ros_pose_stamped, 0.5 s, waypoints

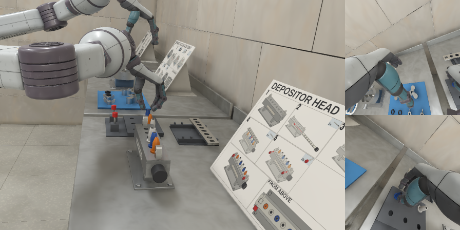R 778 -309 69, 0 0 -100, 94 -33 0, 20, tips 22 39 153, 33 79 154, 9 79 154. L 819 -127 298, 0 0 -100, -100 0 0, 119, tips 21 13 152, 30 -130 154, 6 -130 154. Camera 207 -1337 399, 53 80 -29, 84 -53 9
right_pose: {position: {x: 0.7780, y: -0.3088, z: 0.0692}, orientation: {x: -0.815, y: -0.579, z: -0.001, w: 0.001}}
right_gripper: {position: 0.0203}
right_thumb: {thumb_x: 0.0216, thumb_y: 0.0387, thumb_z: 0.1528}
right_index: {index_x: 0.0332, index_y: 0.0795, index_z: 0.1543}
right_middle: {middle_x: 0.0089, middle_y: 0.0793, middle_z: 0.1538}
left_pose: {position: {x: 0.8194, y: -0.1269, z: 0.2979}, orientation: {x: 0.707, y: -0.707, z: 0.000, w: 0.000}}
left_gripper: {position: 0.1190}
left_thumb: {thumb_x: 0.0214, thumb_y: 0.0135, thumb_z: 0.1519}
left_index: {index_x: 0.0299, index_y: -0.1296, index_z: 0.1536}
left_middle: {middle_x: 0.0058, middle_y: -0.1301, middle_z: 0.1545}

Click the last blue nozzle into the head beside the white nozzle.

right_pose: {position: {x: 0.7785, y: -0.3089, z: 0.0411}, orientation: {x: -0.815, y: -0.579, z: -0.001, w: 0.002}}
right_gripper: {position: 0.0230}
right_thumb: {thumb_x: 0.0216, thumb_y: 0.0357, thumb_z: 0.1528}
right_index: {index_x: 0.0342, index_y: 0.0795, index_z: 0.1543}
right_middle: {middle_x: 0.0089, middle_y: 0.0793, middle_z: 0.1548}
left_pose: {position: {x: 0.8195, y: -0.1269, z: 0.2979}, orientation: {x: 0.707, y: -0.707, z: 0.000, w: 0.000}}
